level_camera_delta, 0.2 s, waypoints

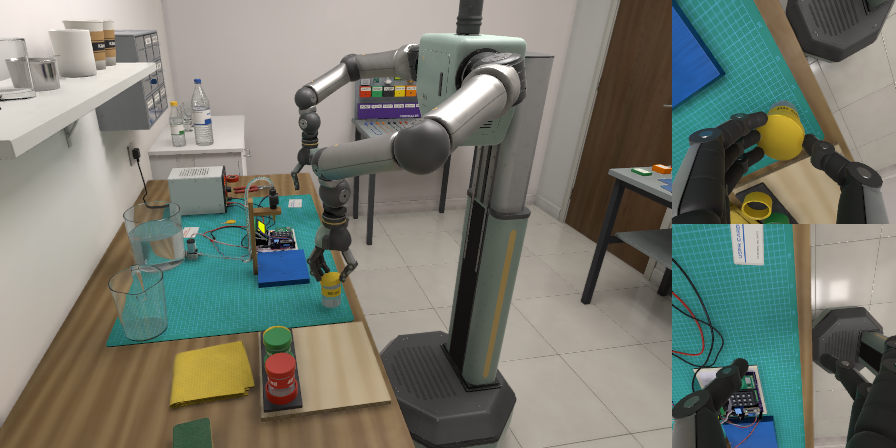R -88 572 1552, 0 100 0, 99 0 15, 80, tips 0 -50 145, 23 102 129, 0 48 146, -23 102 130. L -3 619 1009, -2 100 1, 91 2 -41, 44, tips 0 28 143, 23 -27 146, 0 -34 147, -23 -29 147. Base. Camera 710, 0 42 91, 100 -1 0

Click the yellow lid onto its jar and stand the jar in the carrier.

R499501500500500500499t500501500m500500500r500500500 L501522500499499499485t500463482i500518494m500527493r500521493 B500500500
